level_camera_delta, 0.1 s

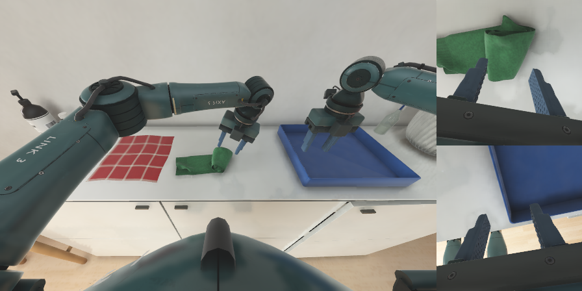R 299 307 323, 0 100 0, 100 0 0, 53. L 37 348 367, -28 96 9, 92 29 -27, 55. Base. Head 0 43. Camera 439, 0 68 73, 100 0 0

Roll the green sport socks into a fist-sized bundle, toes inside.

R500500500 L501502500500501500500 B500500500
